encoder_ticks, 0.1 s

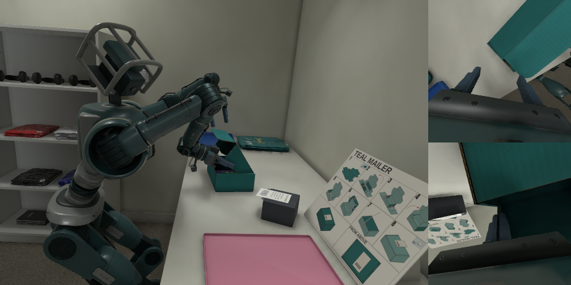R joints 121 -3 -126 118 -134 86 140, 480 4 117, 92 -8 -38, 10 99 3, 2. L joints 102 52 -69 97 96 -105 -15, 485 253 250, 24 -11 -97, -86 -49 -16, 80. Torso joints 259. Base. Camera 128 -1064 502, 24 94 -25, 97 -23 7
3430,2010,614,3388,525,3025,3637,2,3204,2637,1264,3148,3135,854,1883,80,259,0,0,2048

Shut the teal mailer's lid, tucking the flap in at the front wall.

3431,2017,617,3390,529,3015,3632,0,3281,2547,1167,3070,3196,838,1765,80,258,0,0,2048
